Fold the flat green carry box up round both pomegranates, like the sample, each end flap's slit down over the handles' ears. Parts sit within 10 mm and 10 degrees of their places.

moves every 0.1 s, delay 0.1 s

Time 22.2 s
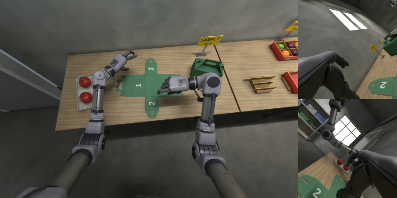C569 R527643319445583511417445490041t515505623i524579612m505544574r489540566l473538560e571641245 L470650368548567556456574450086t515505624i525405627m505402625r489460566l473462560e435641249 E503569

R545484518503512496500t500509487i499490499 L458499478490500494500t500499500i501493498m500501500
R546483517504512496500t500510491i499495500 L460500480491500494500i500496498m500499500
R546480517505512497500t500510495i499495500 L463499481491500495500
R544479517505511497500t500510499 L466498482491500495500t500501500i500498499m500499500
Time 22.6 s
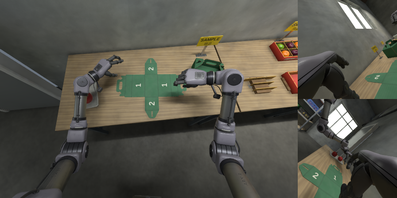C569 R547636328453585523413451503024t515517609i523569610m505544574r489540566l473538560e590635244 L452650358554570546462570439085t515503625i525403627m505402625r489460566l473462560e417640241 E503569

R533484512504508497500t500505500 L465499481492500495500i500497498
R521490508503506498500 L460501479491500495500i500496498
R509495503t500501500 L455502476490501495500t500499500i501494498m500501500
Rt500502500 L453500475489501494500t500492501i501496499m500505500r500500499l500500499
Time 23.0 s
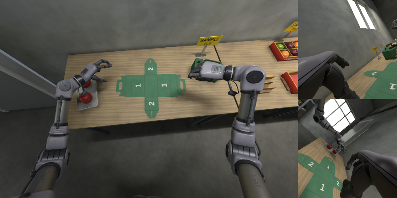C569 R560630333458585532412453510015t515524609i523566610m505544574r489540566l473538560e597631244 L438650350559571538467565431086t515504625i525405627m505402625r489460566l473462560e404635236 E503569

Rt500498500i500499500 L452498474488500493500t501484502i501500500m500508500r500500497l500500497
Rt501502499i500496499m500500499r500500499l500500499 L453497474488500493500t500503499i501494498m500498500r500500501l500500501
Rt500501500i500501500m500500499r500499500l500499500 L452498474489500494500t500508499i500497498r500500501l500500501
Rt500502499i500499499r500500499l500499500 L451499474489500494500i500496498m500495500
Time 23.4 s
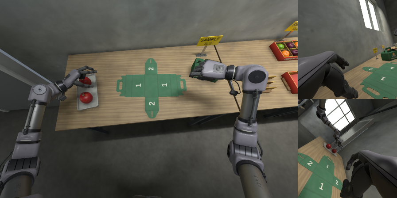C569 R560629333458585533412453510013t516525608i522564609m505544574r489540566l473538559e598631244 L416649337566570525473554420078t515498625i525404627m505405625r489460565l473462559e381619226 E503569

Rt499501500i500502501m500500501r500500501l500500501 L451498474488500493500i500497498
L453497476488500493500i500496498
L453499475488500493500
L456504476490500494500i501493498m500501500
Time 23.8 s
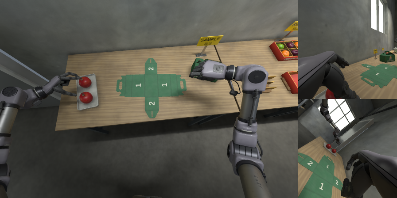C569 R560629333458585533412453510013t515527608i523566610m505543575r489540566l473537560e598631244 L395648326573567514478542412086t515505625i525405627m505402625r489460566l473462559e372606223 E503569

L475518484493500497500t500491501i501496499m500505500r500500499l500500499
L496531494497500499500t501483502i500501500m500509500r500500497l500500497
L510532500t501478501i500506501m500510500
L513523503t500508499i500498498m500495500r500500502l500500502
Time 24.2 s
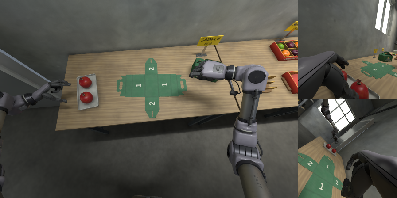C569 R560629333459585533412453510013t515527608i523566610m505544575r489540567l473537560e598631244 L387656320576564509480536409070t515493626i525406628m505409625r489460564l473462557e375610225 E503569

L508511502i501494497r500500503l500500503
L502503501i501492497
hold
hold
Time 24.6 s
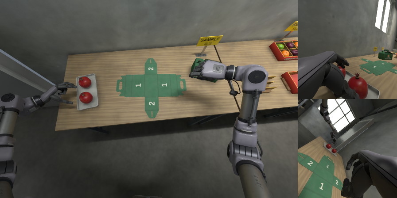C569 R560629333459585533412453510013t515527608i523566610m505544575r489540567l473537560e598631244 L390661320576564508480535409085t515503625i525403626m505403625r489460566l473462560e377613226 E503569

L510512501
L520524502500501500500
L523526503
L520521503
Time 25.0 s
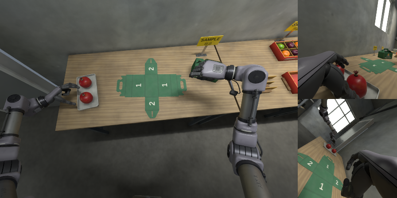C569 R560629333459585533412453510013t515527608i523566610m505544575r489540567l473537560e598631244 L395667321576564508479535409087t515504625i525402625m505402625r489460566l473462560e381618227 E503569

L516517502
L514515501
L509509500
L503503500
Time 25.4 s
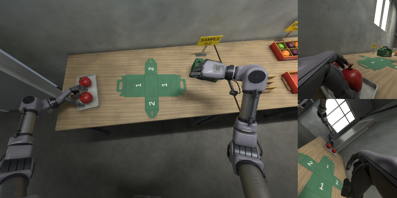C569 R560629333459585533412453510013t515527608i523566610m505544575r489540567l473537560e598631244 L402674322576564508479535409087t515504625i525402625m505402625r489460566l473462560e385623227 E503569

hold
Li500502500m500502500
Lt500497500i500505500m500505500
hold
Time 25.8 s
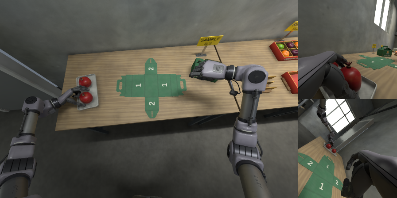C569 R560629333459585533412453510013t515527608i523566610m505544575r489540567l473537560e598631244 L402674322576564508479535409085t515504625i525404625m505403625r489460566l473462560e385623227 E503569

Li500505500m500505500
Lt500497499i500505500m500505500
Li500505500m500505500
Lt500497500i500505500m500505500
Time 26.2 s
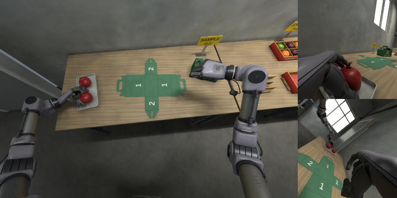C569 R560629333459585533412453510013t515527608i523566610m505544575r489540567l473537560e598631244 L402674322576564508479535409074t515500625i524410625m505410625r489460566l473462560e385623227 E503569

Lt500494500i500505500m500505500
Lt500499500i500505500m500505500
Lt500495501i500501500m500501500
Lt500487501i500504500m500504499r500500497l500500498
Lt501479500i500506500m500506499
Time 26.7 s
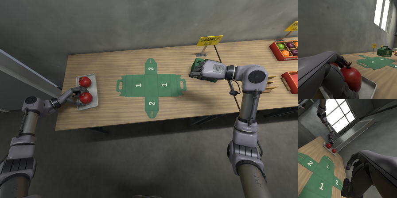C569 R560629333459585533412453510013t515527608i523566610m505544575r489540567l473537560e598631244 L402674322576564508479535409070t515499624i524414625m505414625r489460566l473462560e385623227 E503569

Li499508500m500508499r500500497l500500497
Li499509500m500509499r500500497
Lm500510499r500500497l500500498
Lr500500497l500500498
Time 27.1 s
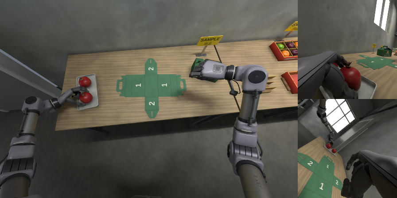C569 R560629333459585533412453510013t515527608i523566610m505544575r489540567l473537560e598631244 L402674322576564508479535409068t515496625i524414625m505413625r489460561l473462556e385623227 E503569

Lr500499497l500500498
L500498500
L498493500m500509499r500499497l500499498
L497485500
L506477502501499500500
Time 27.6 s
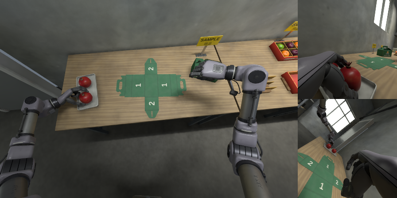C569 R560629333459585533412453510013t515527608i523566610m505544575r489540567l473537560e598631244 L402673321576564508479535409068t515497625i524414625m505414625r488459557l473462554e383621226 E503569

L519472504r500499499l500499498
L535473505500501500500
L545478506499503500500
L551489508500505499500
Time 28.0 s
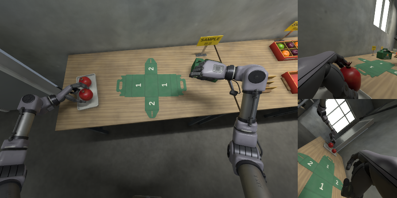C569 R560629333459585533412453510013t515527608i523566610m505544575r489540567l473537560e598631244 L412662323576565507478535409068t515497625i524414625m505414625r488458556l472461551e382620221 E503569

L551499509500505499500
L554501510501505500500
L553500510501505500500
L552501509500505500500
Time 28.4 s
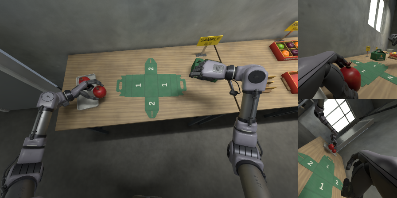C569 R560629333459585533412453510013t515527608i523566610m505544575r489540567l473537560e598631244 L432661326576564502473536411068t515497625i524414625m505414625r488458556l472460551e391629224 E503569

L553502510500506500500
L553501509500506500500
L554499509500506500500
L553498508500506500500
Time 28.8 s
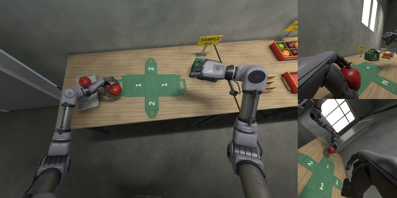C569 R560629333459585533412453510013t515527608i523566610m505544575r489540567l473537560e598631244 L457661331576564495464536414068t515497625i524414625m505414625r488458556l472460551e416642233 E503569

L552499509500506500500
L552499510501505500500
L550499511501504500500
L546501511500503500500t503482500r500499500l500499499
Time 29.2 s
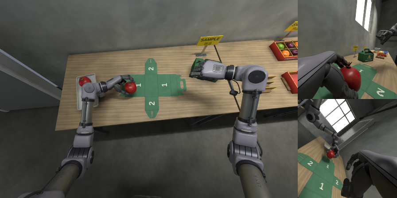C569 R560629333459585533412453510013t515527608i523566610m505544575r489540567l473537560e598631244 L480661335576564489458536417068t515497625i524414625m505414625r488458556l472460551e436645241 E503569

L544502511500502499500
L543507509501503500500
L540511506501503501500
L532512503500503501500
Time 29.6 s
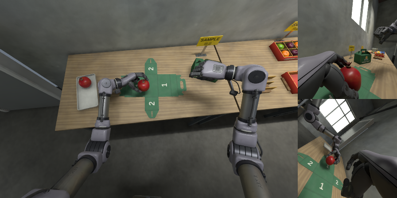C569 R560629333459585533412453510013t515527608i523566610m505544575r489540567l473537560e598631244 L499663339576564486454537419068t516497625i524414625m505414625r488457556l472460550e452643247 E503569

L522512500499503501500
L510507499
hold
Lt500482500
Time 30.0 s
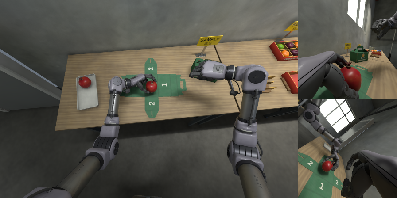C569 R560629333459585533412453510013t515527608i523566610m505544575r489540567l473537560e598631244 L507667339574565483451536420068t516497625i524414625m505414625r488457556l472460550e457641248 E503569

L500500500
L500501500
L500506501
L499512501
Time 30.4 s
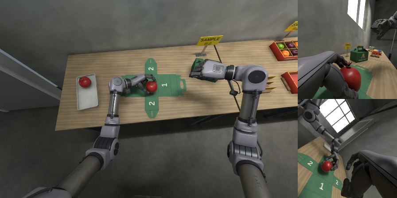C569 R560629333459585533412453510013t515527608i523566610m505544575r489540567l473537560e598631244 L507668339575565483451536420068t515497625i524415625m505414625r488457556l472460550e457641249 E503569

L499515501
L499513500
L500510500
L500506500t502486500i500506500m500506499
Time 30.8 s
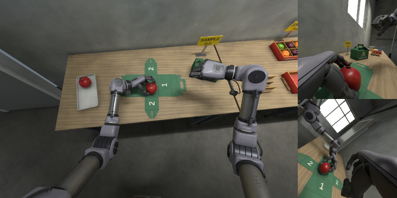C569 R560629333459585533412453510013t515527608i523566610m505544575r489540567l473537560e598631244 L507674339575564483451536420068t514497625i524415626m505414625r488457556l472460550e456641249 E503569

L500503501t501495500i500502500m500502500
Lt500501500i500499500m500499500
L500500501
L501500501t499500500i500499500m500499500
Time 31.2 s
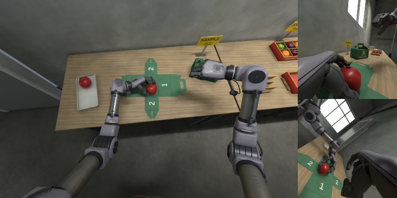C569 R560629333459585533412453510013t515527608i523566610m505544575r489540567l473537560e598631244 L507675339575564483451536420071t515499624i524413625m505413625r488457556l472460550e456641250 E503569

Lt499500500i500499500m500499500
Lt499502500i500497500m500497500
Lt500502500
Lt500502500
L499499500t500500501i500498500m500497500r500501502l500501502
L495496501t500499500i500497500m500497500r500501505l500501504
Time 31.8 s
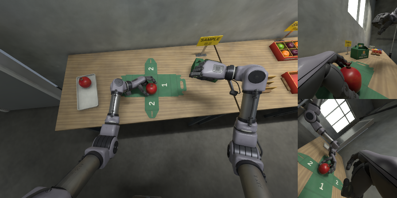C569 R560629333459585533412453510013t515527608i523566610m505544575r489540567l473537560e598631244 L507675339575565483451536420077t514502624i524410625m505410625r488457556l472460550e456641250 E503569

L489491502t501498500r500501505l500501504
L483484504t501498500r500501505l500501505
L480478505i500499500r500501505l500501504
L478467506500501499500t500499500r500501504l500501504
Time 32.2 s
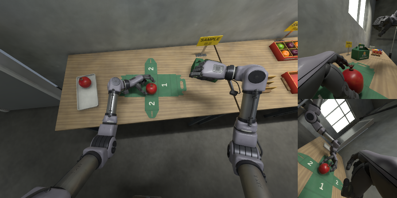C569 R560629333459585533412453510013t515527608i523566610m505544575r489540567l473537560e598631244 L502670341574565483451536420078t515500625i525408626m505407625r488459562l473461556e452641250 E503569

L475458506t500502500i500497500m500497500r500501503
L469459506500499500500t500505500i500495500m500495500
L462467505500496500500
L454483501500492500500
